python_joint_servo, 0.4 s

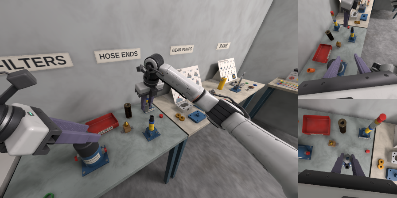R joints 76 20 -52 79 -120 105 29, 596 -121 990, 25 8 -97, 30 -96 0, 30. L joints 73 53 -45 134 -95 86 28, 409 110 1064, 41 -45 -79, -74 -67 0, 56. Torso joints 339. Base. Camera 157 -23 1329, 82 -21 -54, -25 -97 0
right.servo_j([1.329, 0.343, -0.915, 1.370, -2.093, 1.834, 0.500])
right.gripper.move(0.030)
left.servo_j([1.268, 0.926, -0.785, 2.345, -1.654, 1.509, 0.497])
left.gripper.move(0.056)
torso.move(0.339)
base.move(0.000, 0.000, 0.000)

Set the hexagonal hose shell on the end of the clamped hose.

right.servo_j([1.343, 0.426, -0.978, 1.476, -2.010, 1.812, 0.565])
right.gripper.move(0.000)
left.servo_j([1.266, 0.927, -0.785, 2.346, -1.655, 1.509, 0.497])
